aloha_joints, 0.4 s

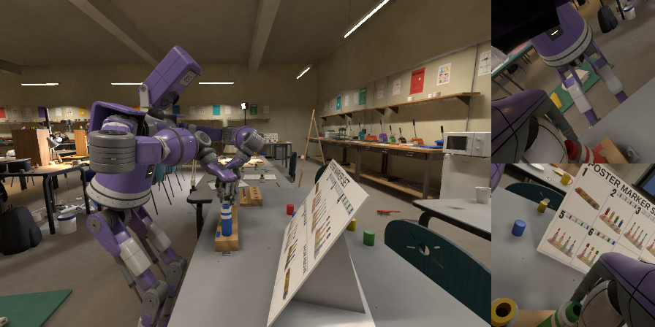R joints 100 59 -82 134 43 -92 91, 454 -193 943, 0 0 -100, 95 -31 0, 15, tips 15 26 124, 15 66 125, 6 45 63, -10 43 56. L joints 111 8 -91 72 121 -98 -108, 422 -36 943, 0 0 -100, 99 11 0, 14, tips 16 -26 124, 16 -66 125, 7 -45 62, -11 -43 56. Torso joints 424. Base. Camera 642 -903 1181, -17 97 -15, 99 17 -1
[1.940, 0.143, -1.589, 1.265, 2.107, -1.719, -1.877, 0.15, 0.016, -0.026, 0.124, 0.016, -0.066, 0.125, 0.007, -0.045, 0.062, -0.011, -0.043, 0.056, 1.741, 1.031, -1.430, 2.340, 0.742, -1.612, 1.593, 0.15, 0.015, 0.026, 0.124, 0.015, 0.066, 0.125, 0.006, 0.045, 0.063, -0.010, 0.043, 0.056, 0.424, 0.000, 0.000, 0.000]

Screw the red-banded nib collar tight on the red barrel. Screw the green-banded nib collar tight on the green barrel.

[1.935, 0.183, -1.578, 1.312, 2.108, -1.655, -1.775, 0.00, 0.016, -0.028, 0.123, 0.016, -0.063, 0.125, 0.007, -0.044, 0.063, -0.011, -0.043, 0.056, 1.740, 1.073, -1.429, 2.346, 0.749, -1.516, 1.475, 0.00, 0.015, 0.028, 0.123, 0.015, 0.064, 0.125, 0.006, 0.045, 0.063, -0.010, 0.044, 0.056, 0.424, 0.000, 0.000, 0.000]
